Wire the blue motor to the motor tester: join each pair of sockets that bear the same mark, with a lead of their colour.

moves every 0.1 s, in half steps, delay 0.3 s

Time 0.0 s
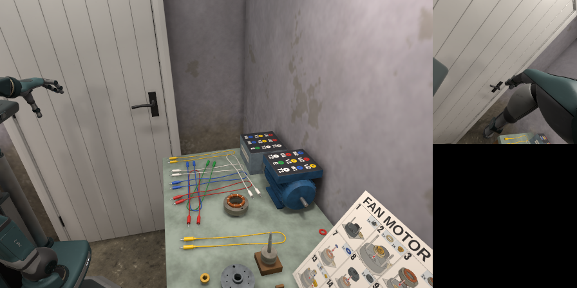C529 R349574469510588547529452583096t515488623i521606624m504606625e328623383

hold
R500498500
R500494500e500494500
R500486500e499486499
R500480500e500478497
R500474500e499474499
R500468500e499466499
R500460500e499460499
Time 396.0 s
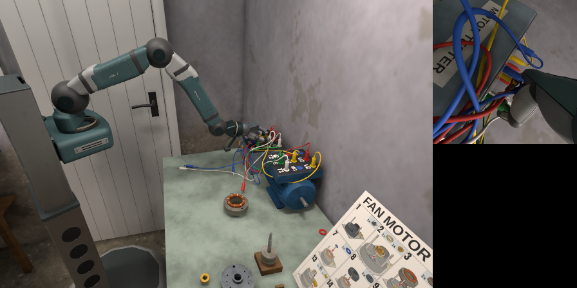C529 R558627485586526456545501589000t516537606i519558609m506546562e455535472

hold
hold
R494514497
R496508499
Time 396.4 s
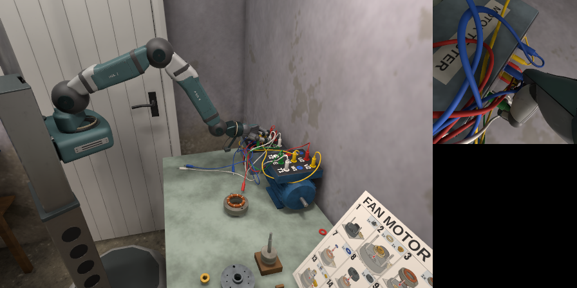C529 R558627484586525456546502589000t516539606i519559608m506546562e455535472

R496504499
R494500500
R496500501
hold
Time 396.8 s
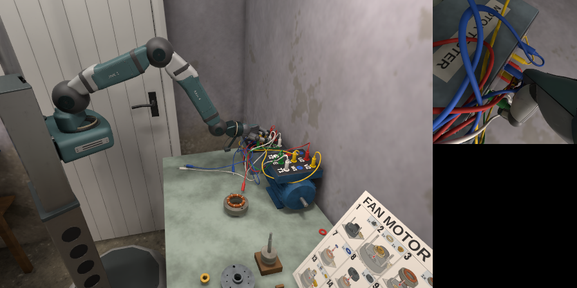C529 R558627484586525455546502589000t517540605i519561608m506546562e455534472

hold
hold
R494502508
R494500508t502512493
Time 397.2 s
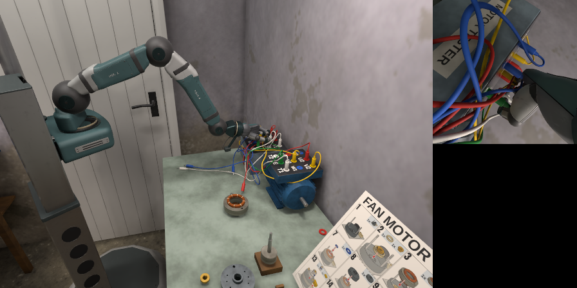C529 R558626483586524455546503589000t517540605i519561608m506546562e455534471

R494494511t502511493i502480491
R496488513i502481491
R496482513504498504500
R496484516511500511500
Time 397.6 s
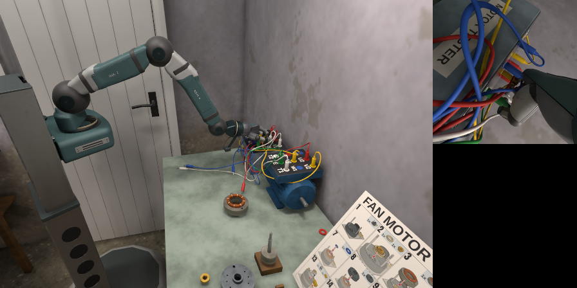C529 R558626483586524455546503589000t517540605i519561608m506546562e455533471

R499486527517502520500
R500486525520504525500t502510495i502487494
R500488514518506521500t501506497i501491496
R501492504516506516500
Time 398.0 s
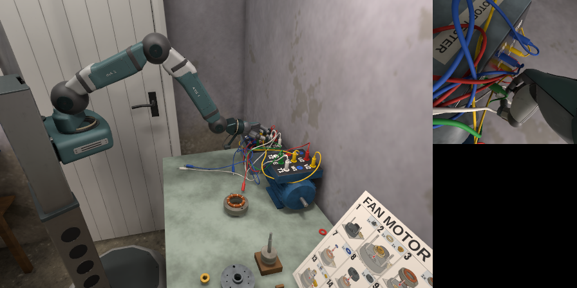C529 R558623482582535455548500588000t517537606i519558609m506546562e453529471

R501496501
hold
R499500499
R501500496
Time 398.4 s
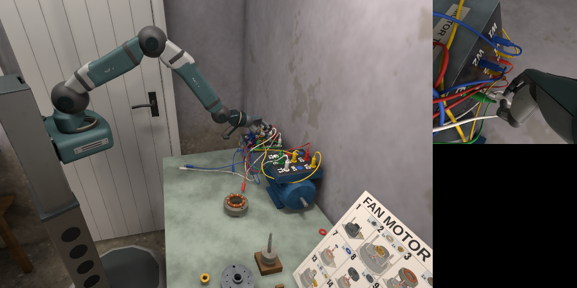C529 R558621485576549457551497586000t517536607i518557609m506546562e451525471

hold
hold
hold
hold
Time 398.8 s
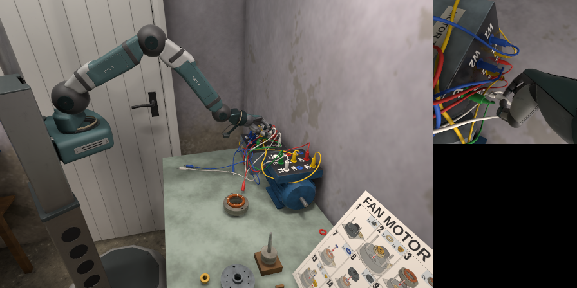C529 R558621484576549457551497586000t517536607i518557609m506546562e451525471

R497490500
R496478499499500501500
R493462496
R491452492500502500500
R490450476501504496500
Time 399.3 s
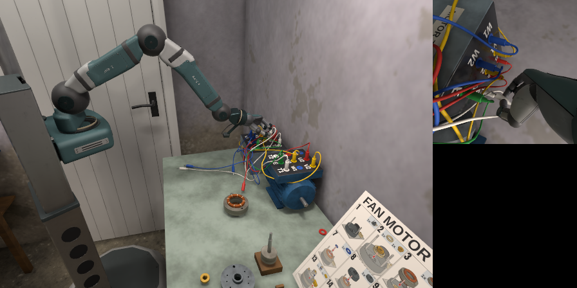C529 R558619484576549457551497586000t517536607i518557609m506546562e450523471

R490454459499506493500
R491460443497506489500
R493468434497508486500
R496476428499510487500
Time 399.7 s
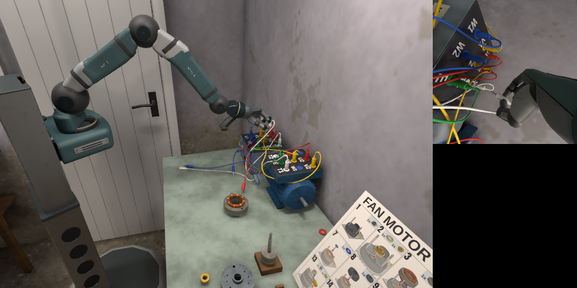C529 R556608478576546454553496585000t517536607i518557609m506546562e445516468

R498482425499512490500
R501490425499512493500
R504496428499512496500
R507504428499512499500
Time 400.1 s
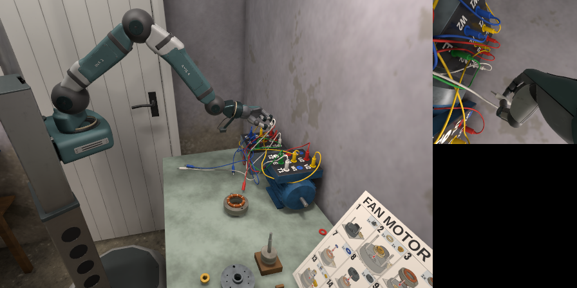C529 R555603463576539448559492580000t517536607i518557609m506546562e443513463

R507506431499512499500
R506518443500508500500
R503528460500506500500
R501528479
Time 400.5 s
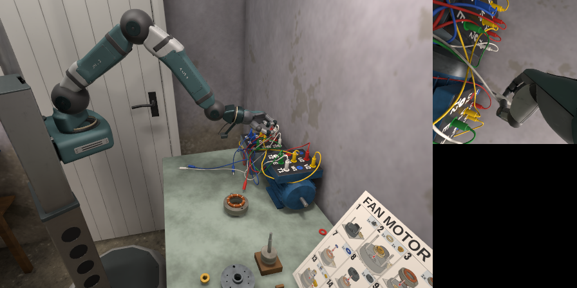C529 R556604448572537442565492575000t517536607i518557609m506546562e445514457

R501522493
hold
R500504500500500500500
hold
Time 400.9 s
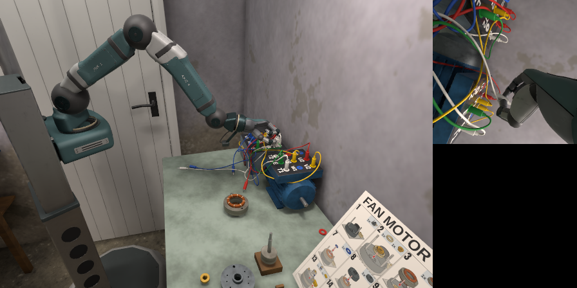C529 R556609445571537440567492574000t517536607i518557609m506546562e447517455

hold
R500504500493498499500
R499510499486496497500
R500518497479496496500
R500522497477494494500
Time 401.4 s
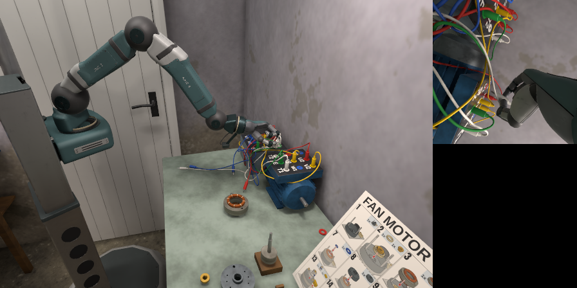C529 R556610444571536440566493575000t517536607i518557609m506546562e448518455

R500522497483496497500
R499522499
R500516500
R500510500
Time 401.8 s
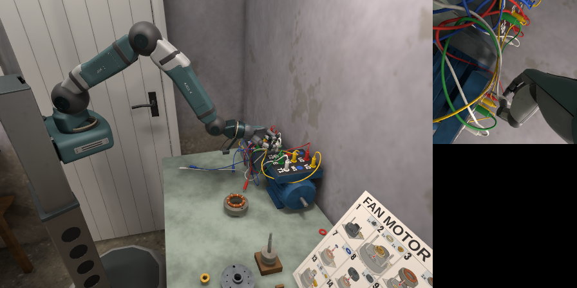C529 R556614444574525438564502577000t517536607i518557609m506546562e450522455

hold
R500504500t502508495i502490494
Rt502510495i502489494
Rt502511494i502488493
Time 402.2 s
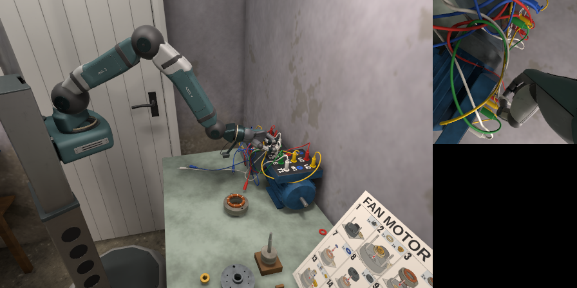C529 R556616444574525438564502577000t517536607i518557609m506546562e451524455

Rt502513493i503487492
R499506501t502514492i503485491
R497508500
R497512500
R499510499
hold
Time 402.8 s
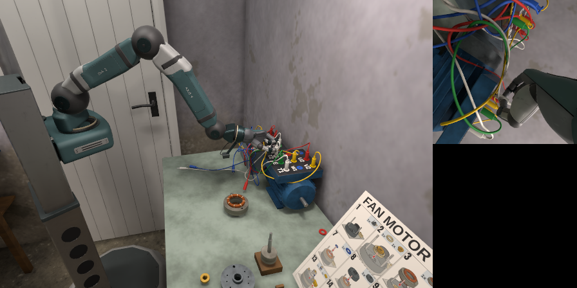C529 R556616444575525438563502577000t517536607i519557609m506546562e452524455

hold
hold
hold
hold
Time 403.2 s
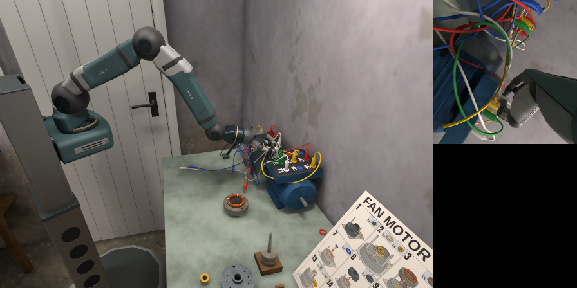C529 R556617444575525438563502577000t516536607i519557609m506546562e452525455

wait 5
R500502497510502507500i502486491m500499501
R501498496520506514500t502508495i501491494m500499503
R501496496525508517500t502499498i500501497m500498507
R501494496527510515500t501494501i499507498m500500508
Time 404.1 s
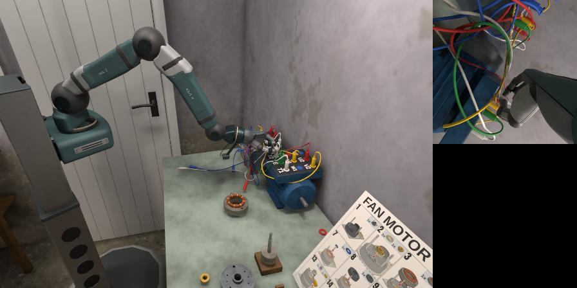C529 R556617444573530438565500576000t516536607i519557609m506545563e452524455

R504492496527510515500t500493502i499508499m500500505
R506490497525510517500t500493501i499507500m500500505
R503494497520508514500t500497499i499503500
R503496497514506508500i500500501
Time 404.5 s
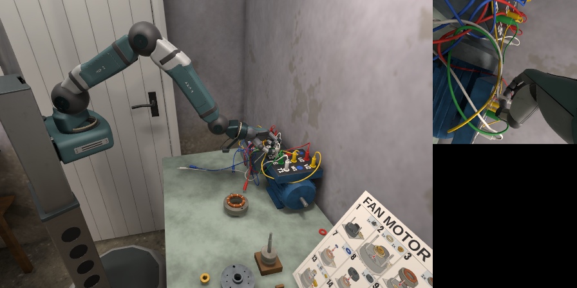C529 R557617443564550441570494571008t518530607i518564607m507544571e449520454

R501498499507504504500t500501500
Rt500501500i500499500
Rm500500501
R500498500500500500500
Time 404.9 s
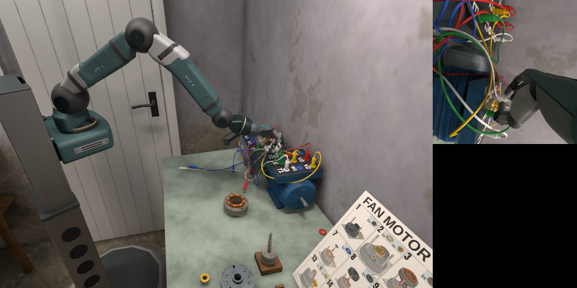C529 R557616442558558444573492567010t518529606i518565608m507544574e448519454

Rm499500501
R500500500
hold
R500502497
hold
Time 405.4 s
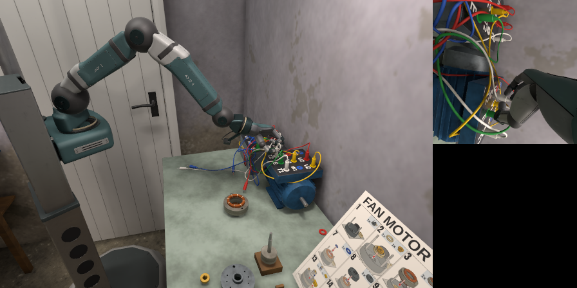C529 R557616443558558444573492567009t518530606i518565608m506543574e448519454

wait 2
Rt500505500i501495500
hold
Ri500495500
Ri500495500m501500500
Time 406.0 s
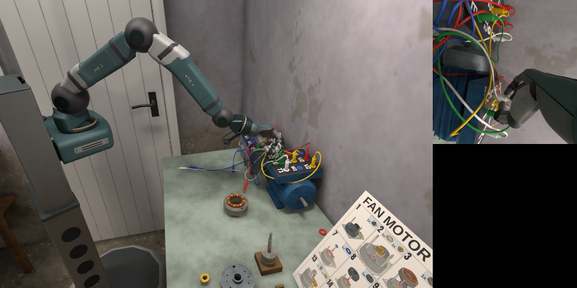C529 R557616442558558443573492567008t518531606i518564608m506543574e448519454

Rt500501500i500495500
Rt500500499i500497499
Rt501507496i502491495m500500497
Rt502513492i503486491
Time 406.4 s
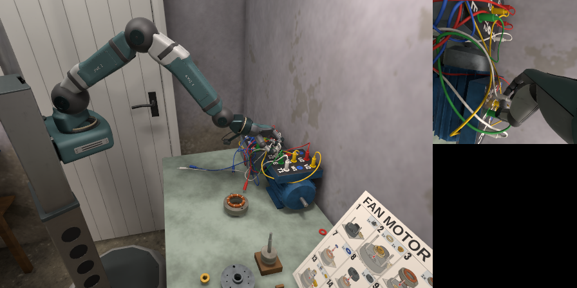C529 R557616442558558443573492567002t518534607i518558609m506543574e448519454

Rt502515492i503485491m500500497
Rm500500497
Rm500500497
Rm500500497
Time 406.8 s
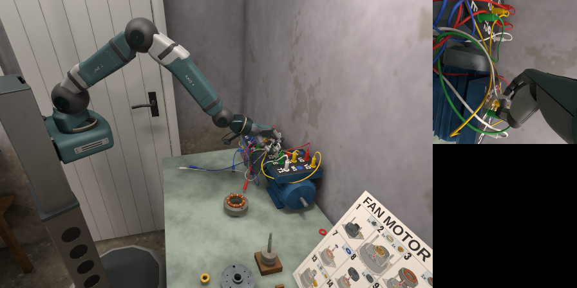C529 R557616442558558443573492567000t518535605i519556607m507543571e448519454

Rm500500497
hold
Rm500500497
hold
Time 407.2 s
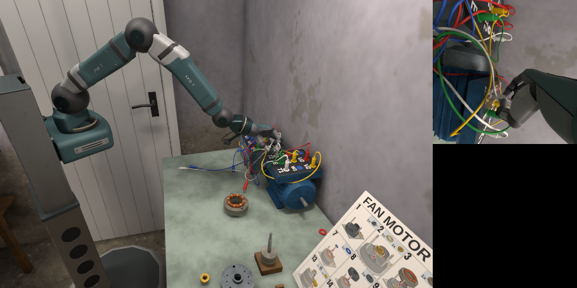C529 R557616442558558443573492567000t518536605i519557607m507544567e448519454

hold
Rt501514492m500501498
hold
hold
R500494500
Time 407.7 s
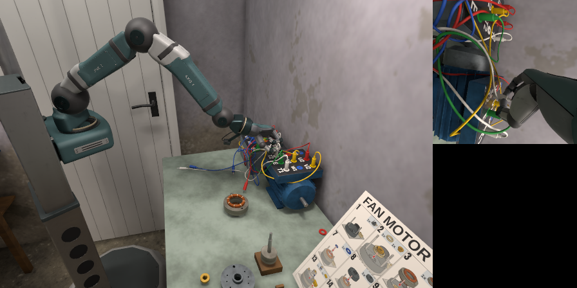C529 R557616442558558443573492567000t518536605i519557607m507545563e448519454

R500484500
R499472501
R499462507
R500454525500496500500
R503452548500492500500
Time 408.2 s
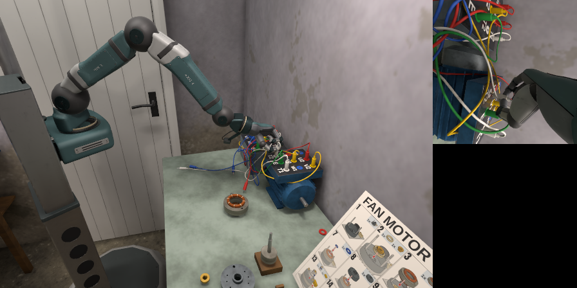C529 R557613442558558443573492567000t518536605i519557607m507545563e447517454

R503466576499488501500
R503486596497484503500
R504508600497482503500
R504524598499484501500
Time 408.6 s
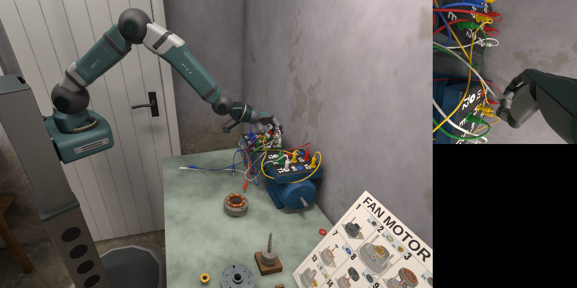C529 R557604452561558447570492571000t518536605i519557607m507545563e443512457

R507538589501486501500
R507546578500488500500
R504554558500490500500
R503554540
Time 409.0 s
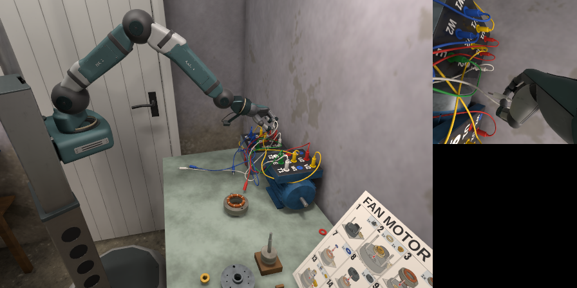C529 R559609472566559453561494579000t518536605i519557607m507545563e445515465

R500544523
R499532513500498500500
R499516504
hold
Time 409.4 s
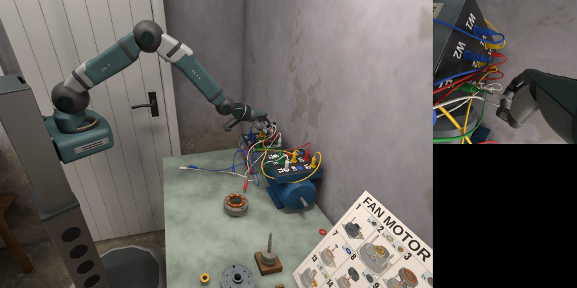C529 R560620481568559457557494582000t518536605i519557607m507545563e450523469

hold
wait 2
R500490500
R500482500
R499474501501500499500
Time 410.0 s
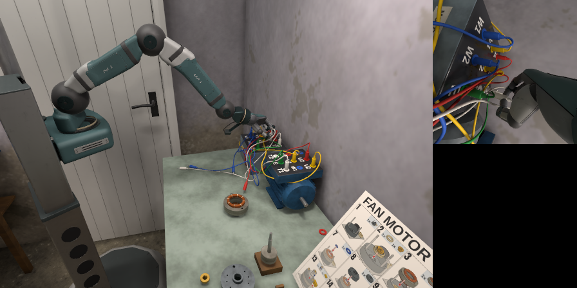C529 R559622482568559457557495582000t518536605i519557607m507545563e450524469

R496472504501500496500
R494480506501500496500
R493490507501500496500
R496498504501500496500
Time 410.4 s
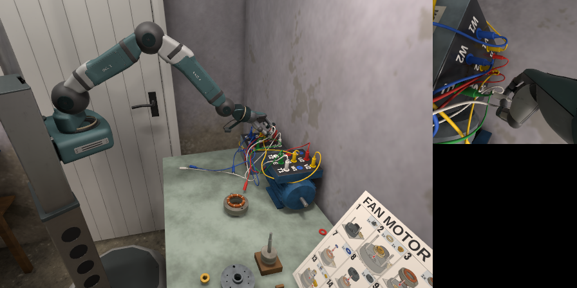C529 R559617482569558457557493582000t518536605i519557607m507545563e449521469

hold
hold
hold
R499506501499500499500
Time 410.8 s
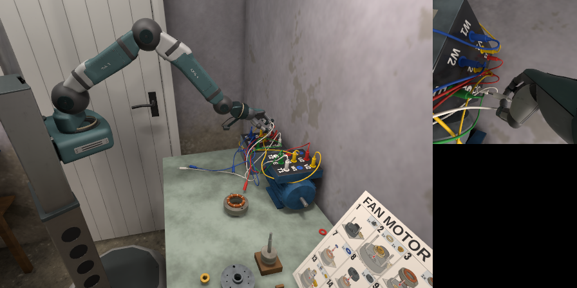C529 R558615483571557458556491582000t518536605i519557607m507545563e448520470

R499512504499498496500
R499522504499498496500
R500526503
R500528500
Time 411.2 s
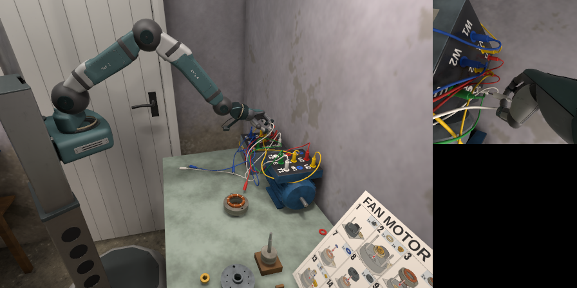C529 R558617483572555458556491583000t518536605i519557607m507545563e449521470

R500526497
R500518492
R500512489500502500500
R500512489
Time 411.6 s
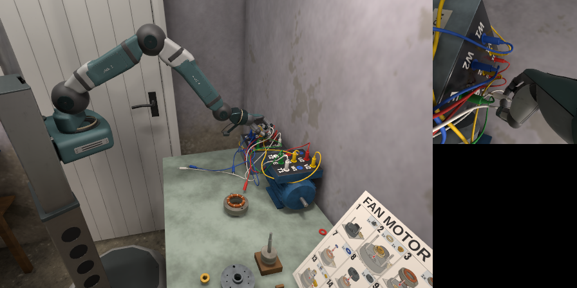C529 R558623483572555458555490583000t518536605i519557607m507545563e451525470

R501512493
R501514496
R500514497
R500512500
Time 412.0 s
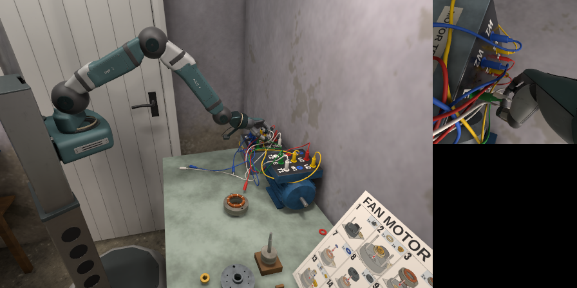C529 R558625481572555457556491582000t518536605i519557607m507545563e452527470

R500510500
hold
hold
R499504499
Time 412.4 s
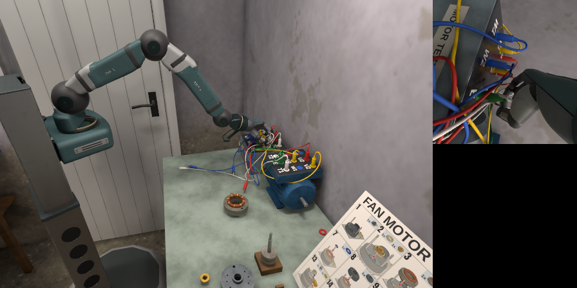C529 R559627481572554457556490582000t517536605i519557607m507545563e453528470

R497500500
R499498501
hold
R499502501
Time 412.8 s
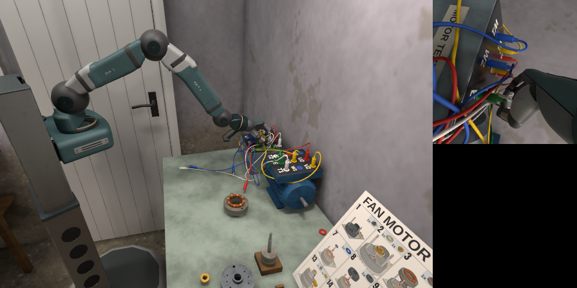C529 R558627481572555457556490582000t517536605i519557607m507545563e453528470

R499506501
R500508500
R500508500
hold
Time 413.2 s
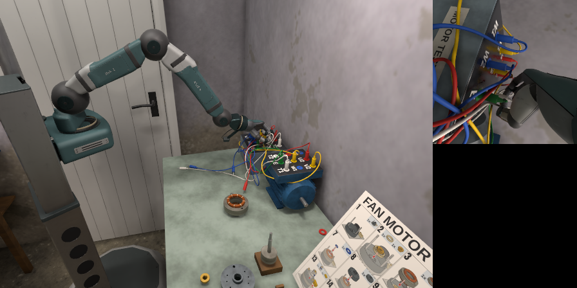C529 R558627482572555457556490582000t517536605i519557607m507545563e453528470

hold
hold
R500508500t503515492i503484491
R500510500
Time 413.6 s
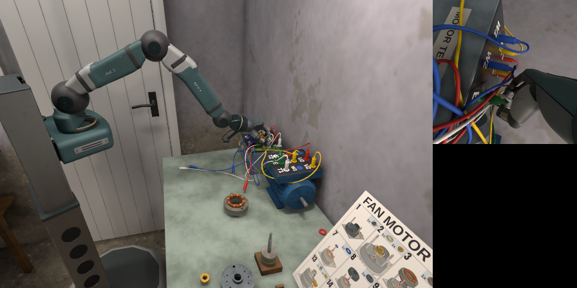C529 R558628482572554457556490582000t517536605i519557607m507545563e453529470

R500512500
R500510500
hold
hold
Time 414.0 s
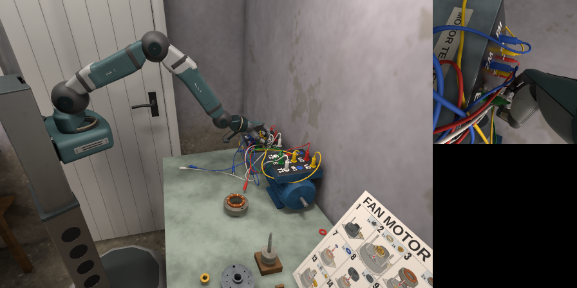C529 R558629482572554457556490582000t517536605i518557608m507545563e453529470

R499510499t503517491i504483489
R499512499t503517490
hold
R500512500
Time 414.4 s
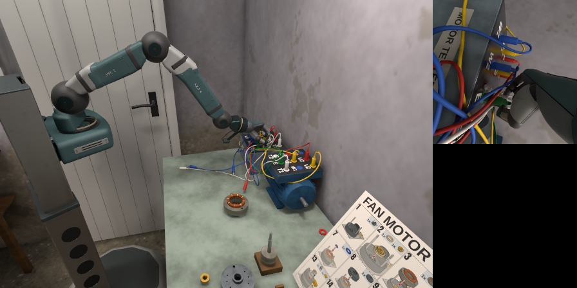C529 R558629482572554457556490582000t516536605i519557608m507545563e453530470

hold
hold
R501502501500500500500
hold
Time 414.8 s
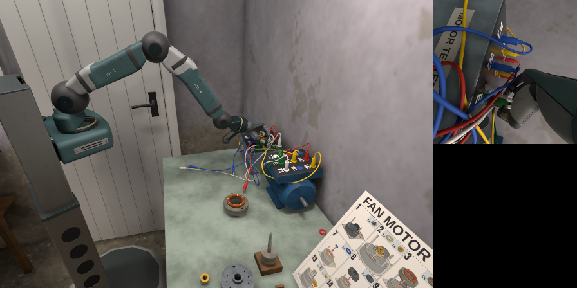C529 R558629482572554458556490582000t516536605i519557608m507545563e453530470

R501502499
hold
R500500500
hold
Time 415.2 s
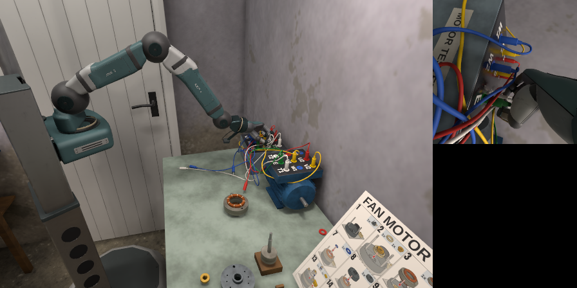C529 R558629482572555458556490582000t516536605i519556608m507545563e453530470

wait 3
R500504500t503515492i503485491m500500501
R500510497t502506497i501494496m500499505
R499512496497500500500t502497500i500504499m500498508
Rt502494502i499507500m500500506
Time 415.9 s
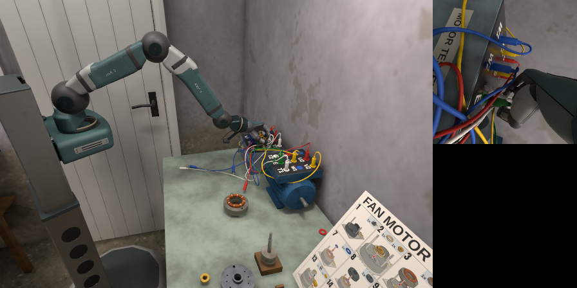C529 R558629482572555458556490582000t516536606i519556608m507545563e453530470

Rt502494503i499507501m500500504
R500504497500500500500t501495501i499505501
Ri500503500m500500502
Ri500502500m500500503
